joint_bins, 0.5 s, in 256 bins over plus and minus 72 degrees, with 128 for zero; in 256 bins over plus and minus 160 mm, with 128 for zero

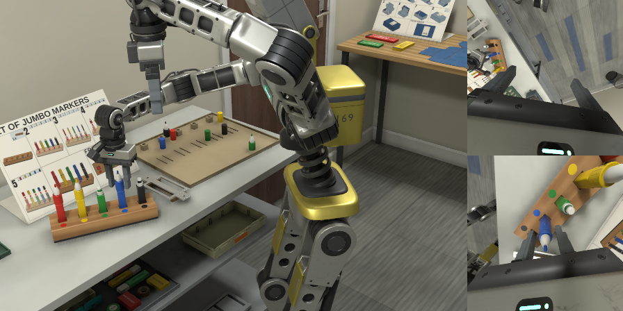R joints 73 18 -74 70 -109 94 -18, 531 -92 122, 0 0 -100, 92 -38 0, 39. L joints -23 142 51 81 137 -108 33, 390 259 517, 0 0 -100, 0 100 0, 110. Torso joints 465. Base. Camera 361 1324 935, -10 -88 -47, -99 14 -4

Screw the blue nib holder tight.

128 128 128 128 128 128 127 0 128 128 128 128 128 128 128 255 128 128 128 128
